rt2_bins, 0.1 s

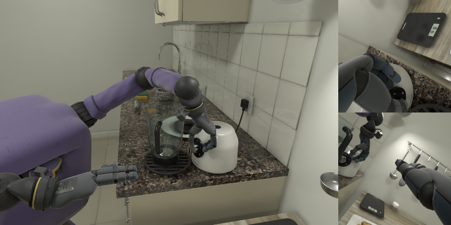R 548 17 121, 33 54 -77, 63 48 61, 26, tips 52 88 63, 26 130 85, 7 130 85. L 610 346 121, -33 4 -94, -85 -44 27, 32, tips 17 -16 105, 26 -63 107, 7 -63 107. Camera 881 -226 482, -52 77 -37, 83 56 0

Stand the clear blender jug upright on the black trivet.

0 128 127 128 128 128 128 176 128 128 128 128 128 128 128 128 128 128 133 128 128 128 128 157 128 128 128 128 128 128 128 128 128
